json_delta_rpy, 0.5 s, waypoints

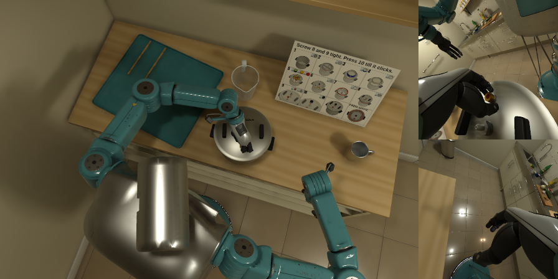R 330 -382 237, 14 27 -95, -41 -86 -30, 66, tips 15 7 124, 21 88 125, 4 88 125. L 406 -58 186, 0 -1 -100, 41 91 -1, 29, tips 16 -29 124, 24 -72 126, 6 -74 126. Base. Camera 60 -190 1395, 23 19 -95, 51 -86 -5

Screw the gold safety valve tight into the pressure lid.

{"right": {"position": {"x": 0.0, "y": 0.2, "z": 0.1}, "thumb": {"thumb_x": -0.6, "thumb_y": -0.6, "thumb_z": 0.0}, "index": {"index_x": 0.0, "index_y": -0.2, "index_z": 0.0}, "middle": {"middle_x": -0.1, "middle_y": -0.2, "middle_z": 0.0}}, "left": {"position": {"x": 0.1, "y": 0.5, "z": -0.2}, "grip": 0.24, "thumb": {"thumb_x": 0.0, "thumb_y": -4.7, "thumb_z": 0.2}, "index": {"index_x": 0.1, "index_y": 3.7, "index_z": 0.0}, "middle": {"middle_x": 0.0, "middle_y": -1.0, "middle_z": 0.0}}, "base": {"forward": 0.0, "left": 0.1, "turn_left": 0.0}}
